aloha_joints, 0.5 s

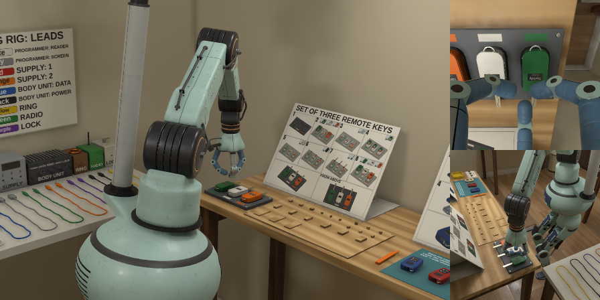R joints -53 50 78 -8 48 -20, 346 486 57, 0 0 -100, 21 98 1, 17, tips 0 -19 133, 13 8 133, -13 8 133. Torso joints 287. Base. Camera -509 -1327 770, 40 87 -30, 91 -41 2
[-0.923, 0.880, 1.355, -0.136, 0.830, -0.349, 0.12, 0.000, -0.019, 0.133, 0.013, 0.008, 0.133, -0.013, 0.008, 0.133, 0.287, 0.000, 0.000, 0.000]

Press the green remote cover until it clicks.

[-0.943, 0.910, 1.348, -0.140, 0.808, -0.323, 0.00, 0.000, -0.010, 0.133, 0.004, 0.002, 0.133, -0.004, 0.002, 0.133, 0.287, 0.000, 0.000, 0.000]
